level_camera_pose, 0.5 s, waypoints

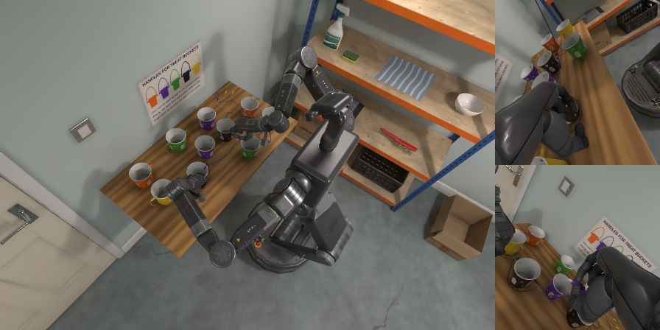R 21 997 748, -30 95 9, -91 -31 27, 0, tips 18 36 106, 19 54 108, 6 45 62, -10 43 56, -22 42 51. L -139 1180 565, 5 100 -2, -45 0 -89, 12, tips 17 -28 106, 17 -66 108, 7 -43 74, -10 -40 66, -21 -39 60. Base. Camera 2143, 6 85 52, 100 -7 0
R505749437470595509409469527000t500500500i500500500m500500500r500500500l500500500 L465795391505600498455500411012t500500500i500500500m500500500r500500500l500500500 B500500500

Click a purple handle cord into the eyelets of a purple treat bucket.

R505757437470595509409469527000t502512495i503485488 L465795391505600498455500411011i500499500
